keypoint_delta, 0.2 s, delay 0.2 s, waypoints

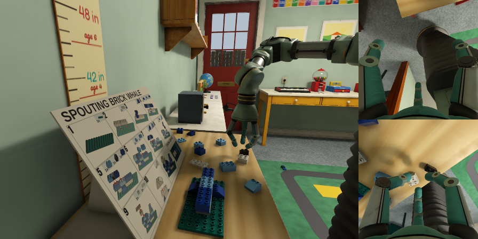R 235 272 657, -1 100 -1, 99 1 11, 34, tips 0 -25 147, 22 13 147, -21 13 146. L 328 9 243, 0 100 0, -11 0 99, 142, tips 0 82 147, 71 -41 147, -71 -41 147. Base. Camera 334, 0 27 96, 100 0 0

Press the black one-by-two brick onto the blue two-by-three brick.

R515511526499501501507500506t500500499i500500499m500500500 L499500500504500500500500499 B500500500
